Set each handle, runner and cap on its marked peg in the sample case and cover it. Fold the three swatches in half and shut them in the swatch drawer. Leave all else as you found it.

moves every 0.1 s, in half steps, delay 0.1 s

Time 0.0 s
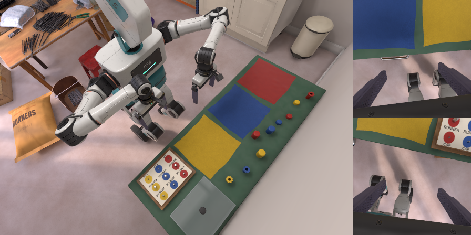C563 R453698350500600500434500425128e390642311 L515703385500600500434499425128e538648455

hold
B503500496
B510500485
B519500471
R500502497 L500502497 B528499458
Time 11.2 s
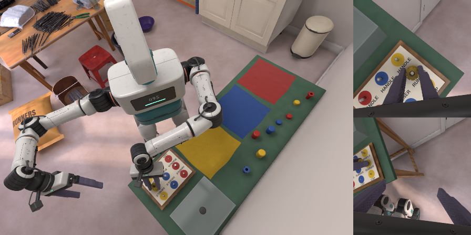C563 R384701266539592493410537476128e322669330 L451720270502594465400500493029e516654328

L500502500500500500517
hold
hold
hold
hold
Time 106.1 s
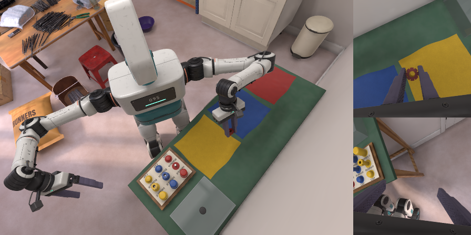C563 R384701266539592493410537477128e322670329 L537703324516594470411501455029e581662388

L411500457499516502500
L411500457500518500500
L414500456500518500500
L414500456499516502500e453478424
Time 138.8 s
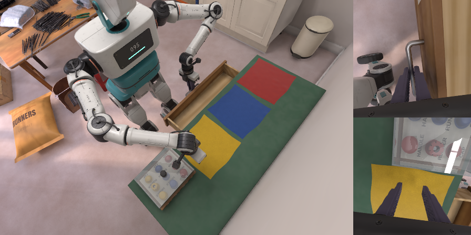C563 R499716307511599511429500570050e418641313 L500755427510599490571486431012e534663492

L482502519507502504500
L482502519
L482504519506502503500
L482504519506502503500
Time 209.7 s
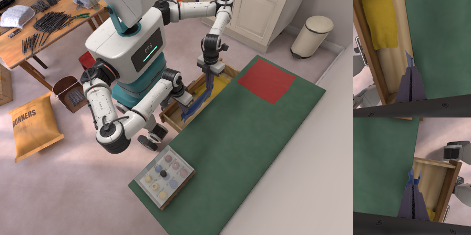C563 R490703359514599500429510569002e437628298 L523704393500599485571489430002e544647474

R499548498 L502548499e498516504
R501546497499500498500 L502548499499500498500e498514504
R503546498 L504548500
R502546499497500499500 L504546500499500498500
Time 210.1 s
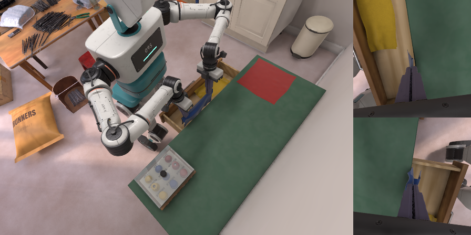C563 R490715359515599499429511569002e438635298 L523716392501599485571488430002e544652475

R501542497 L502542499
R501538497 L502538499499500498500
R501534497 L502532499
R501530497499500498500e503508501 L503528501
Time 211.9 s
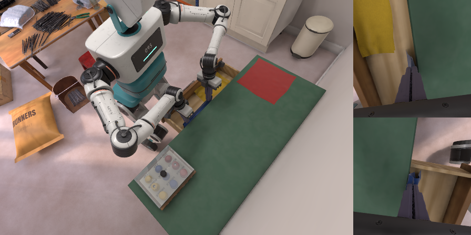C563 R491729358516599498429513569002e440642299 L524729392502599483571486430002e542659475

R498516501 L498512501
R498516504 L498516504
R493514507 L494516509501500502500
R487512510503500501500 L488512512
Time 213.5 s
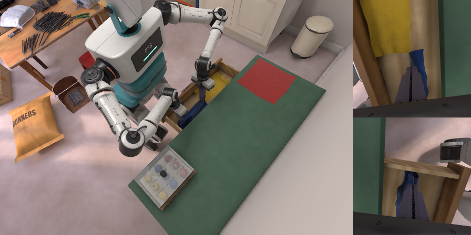C563 R481741368511599502429507570002e443652302 L514741401498599487571493430002e540664480

R486516511501500502500 L488518512501500502500
R487516510501500502500 L488516512503500501500
R488516512501500502500 L490516514503500501500
R488516512501500502500 L488516512
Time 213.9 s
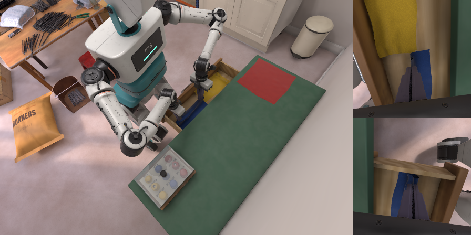C563 R478745370510599503429506570002e444655303 L511745404496599489571495430002e539666481

R487516510501500502500 L488516512501500502500
R487516510501500502500 L488516512
R487516510501500502500e505506504 L488516512501500502500
R487516510501500502500 L488516512503500501500
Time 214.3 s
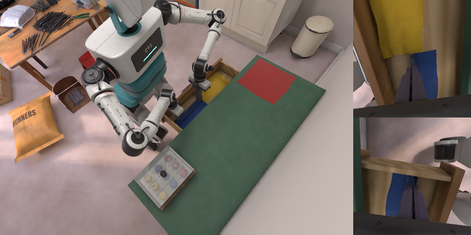C563 R476749373509599504428504570002e445657304 L509749406495599489571496430002e538668483

R488516512501500502500 L490516514503500501500
R487518513502500503500 L488516512502500503500
R486518511 L488516512
R487516510503500501500 L490518514503500501500
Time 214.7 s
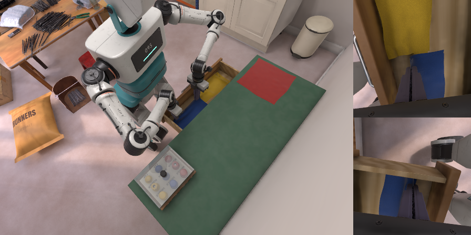C563 R473752375508600505428502570002e445659305 L506752409494599490571498430002e537669483

R487516510 L488516512
R487516510501500502500 L488516512503500501500
R489514509 L490514511
R491512508501500502500 L494512509501500502500
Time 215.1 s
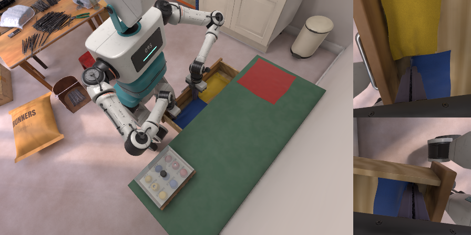C563 R471756378507600507428501570002e445664306 L503756412493599492571500430002e536672484

R493508507 L494508506
R495506503501500502500 L496506505
hold
hold
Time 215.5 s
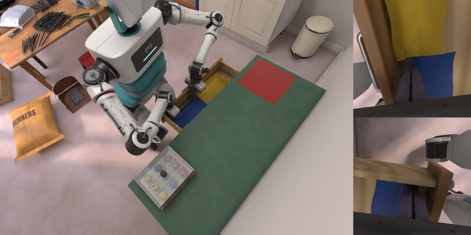C563 R469758379506600508428499570002e445665306 L502758413492599492571500430002e536672485

R500500500 L501500502
hold
R500500500498502501513 L501500502500500500513
R502500496 L503500498
R504500495500500500500 L505500497
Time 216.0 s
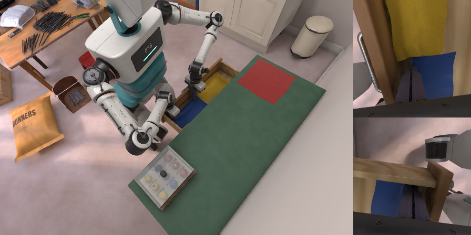C563 R469758379506600507429499570002e445665306 L502758413492599492571500430004e536672485

R506498494 L505498492
R506498494 L505498492
hold
hold
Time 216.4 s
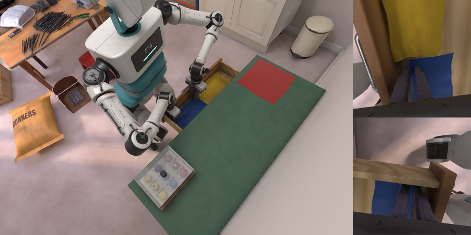C563 R470758378506600507429499570015e445664306 L504758412492599492571500430015e536672484

hold
R502498499500500500516 L502498499500500500516
R503498498 L503498498
R503498498 L502498496
R503498498 L502498496
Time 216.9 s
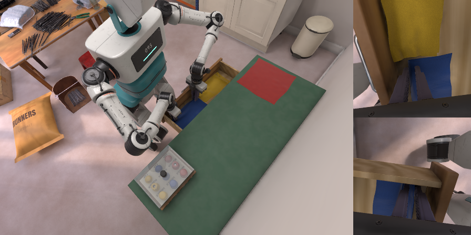C563 R471757377506600507429499570031e445664306 L504757411492599492571500430031e536672484

hold
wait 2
R499500498
hold
R500500500
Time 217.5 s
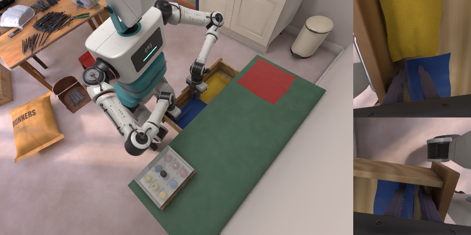C563 R471757377506600507429499570031e444663305 L504757411492599492571500430031e536672484

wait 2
R500494500 L500494500
R500488500 L500488500
R500482500 L500482500
R500478500 L500476500e508482497
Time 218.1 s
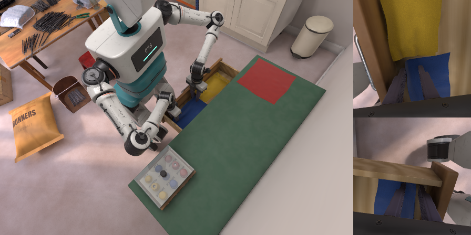C563 R471755377506600507429499570031e444662305 L504755411492599492571500430031e537671484

R500472500 L500472500e508482497
R500470500 L500472500
R498474501 L498474501
R499478503 L500478500
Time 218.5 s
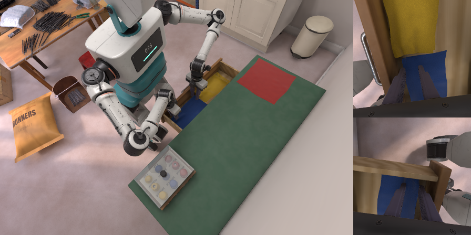C563 R471750377506600507429499570031e444660304 L504750411492599492571500430031e538668484

R500484500e504484500 L500484500
R500488500 L500488500
hold
hold
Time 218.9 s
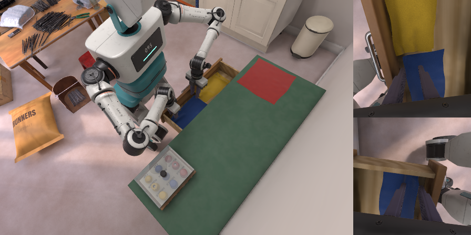C563 R471746377506600507429499570031e445657304 L504746411492599492571500430031e538666484

hold
R502488499500500500515 L500486500502500499515
R502472499 L501472497
R503456498 L502456496
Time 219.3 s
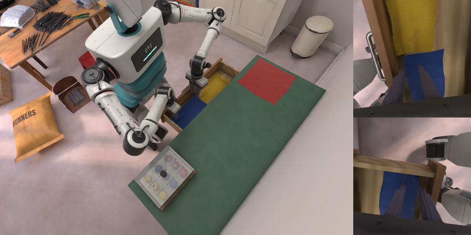C563 R471745377506600507429499570031e445656304 L504745411492599493571500430031e539666484

R505444497 L502444496
R507434493 L507434493
R513430487 L513430487
R522432479 L522432479
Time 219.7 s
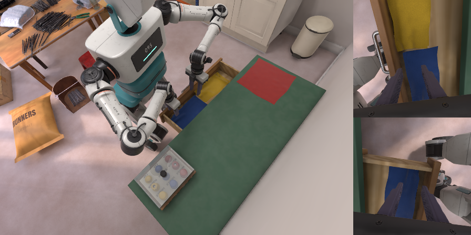C563 R473731376507600507429499570046e444646301 L505731410493599493571500430046e541659483

R530438472500500500500 L530438472
R534440467 L534440467
R533442466e478458488 L535442465
R536442466e481460493 L535442465e508470474
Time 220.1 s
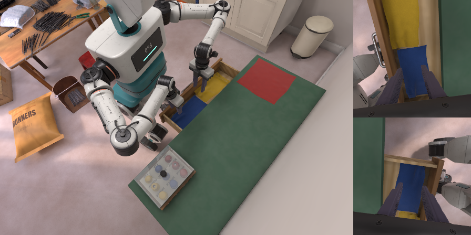C563 R478718371507600507429499570046e441640299 L511718404492599493571500430046e543654479

R536444466e485468495 L534444467e507466477
R530452469 L530452469
R525460475 L525462475
R517470482 L519470481
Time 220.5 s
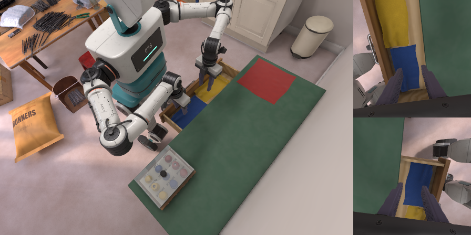C563 R486705363506600508429499570046e437631298 L519705396492599493571501430046e544647472

R513480487 L513478487
R507490493 L506488494
hold
hold
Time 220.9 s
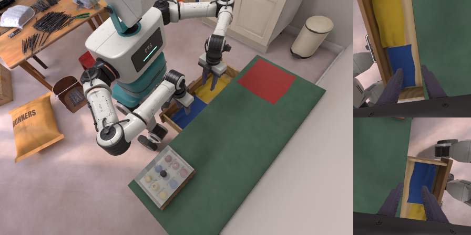C563 R489701360507600507429499570046e436630297 L521701394492599493571501430046e545645470

hold
hold
B496500500
B485500500
R498498501 B470500500
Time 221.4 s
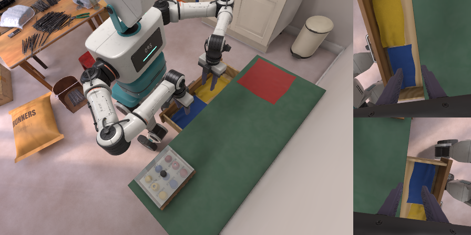C563 R488701361506600507429499570046e436630298 L521701394492599493571501430046e544645471

L497498502 B457500500
B448500500
B445500500
B447500500
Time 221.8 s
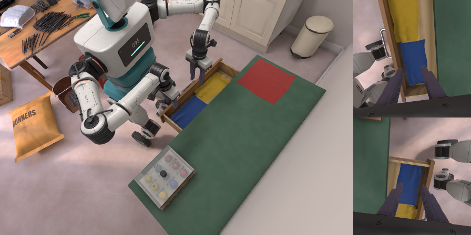C563 R468701374506600507429499570046e416630311 L501701407492599493571501430046e524645484

B454500500
B466500499
B480500499
B494500501
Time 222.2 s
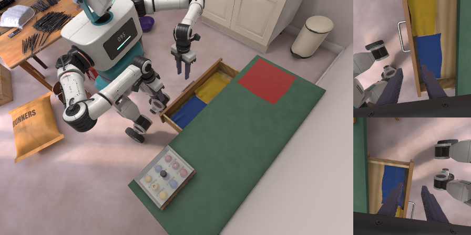C563 R454701382507600507429500570046e402630319 L487701416493599493571500430046e511645492

B502500506
B503500514
B501500522
R499500503 B501500530
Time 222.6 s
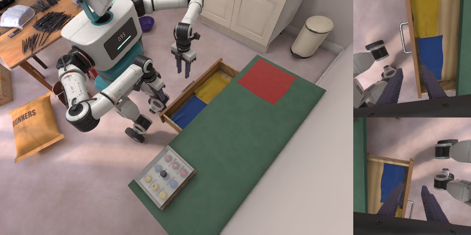C563 R457701384506600508427499568046e405630319 L489701418493599493573501432046e510645494

L501500502 B501500537
B501500544
B502500551
B502500557
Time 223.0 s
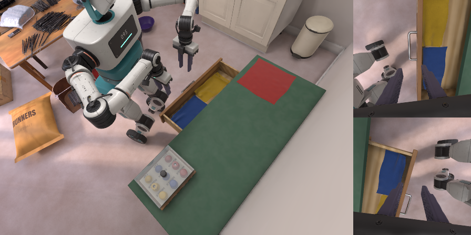C563 R466701394505600508418500557046e425630323 L493701432494599492582500443046e502645512

R501500502500498500500 L501500502500498500500 B502501562
B503501567
B503500571
B503500574
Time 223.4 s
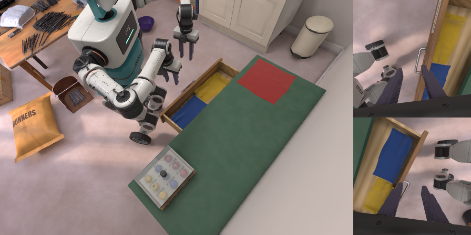C563 R476701410503600509407499538046e451630332 L494701454496599490593500462046e487645533

B503500577
B503500579
B503500580
B504500581
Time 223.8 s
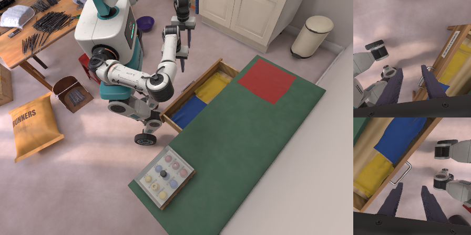C563 R483701431501600510401499514046e478630350 L490701478498599490599500486046e464645554

B504500580
B503501579
B503501577
B503500574
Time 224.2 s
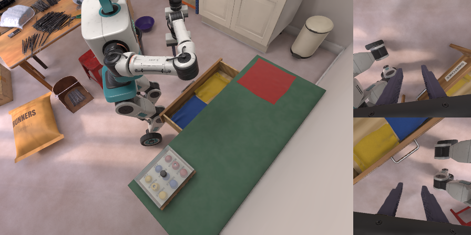C563 R485701454498600510401499490046e500630374 L480701501501599489599500511046e436645568

B503500570
B503500566
B502500561
B502500556
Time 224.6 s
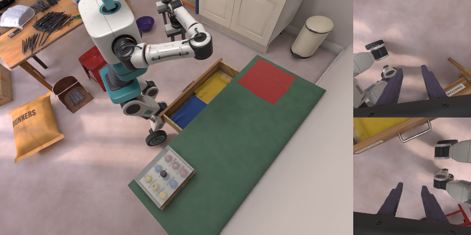C563 R482701473496600509405499469046e513630398 L468701518503599490595500531046e411645574

B502500549
L501500498 B502500543
B502500536
B501500528
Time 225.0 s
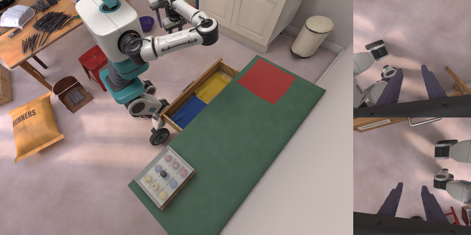C563 R478701485495600508410500456046e520630415 L458701527504599490590500544046e394645575

R501500498 B501500520
B500500512
R501500498 L501500498500502500500 B501500505
B508500501
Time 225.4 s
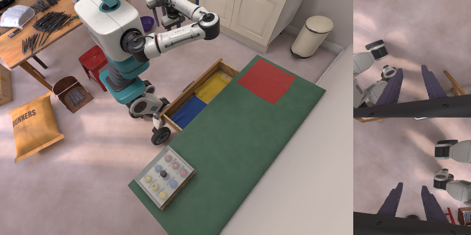C563 R477701488495600508412500453046e521630420 L455701530505599491588500547046e389645575

B522500500
B537500500
B548500500
B554500500
